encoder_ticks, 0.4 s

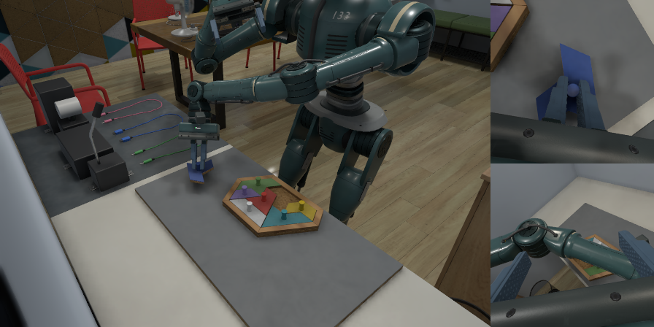R joints 50 34 -10 142 -99 87 31, 355 -79 409, 44 80 -41, 81 -55 -20, 110. L joints 77 -18 -103 51 -122 90 119, 524 -76 68, 37 36 -86, 70 -71 0, 13. Torso joints 434. Base. Camera 953 653 653, -52 -63 -57, -76 65 -2
2615,2438,1930,3660,925,3035,2399,110,2929,1847,880,2630,660,3071,3398,13,434,0,0,2048

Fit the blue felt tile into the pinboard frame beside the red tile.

2614,2438,1930,3661,925,3035,2399,110,2969,1979,892,2869,631,3060,3339,0,434,0,0,2048
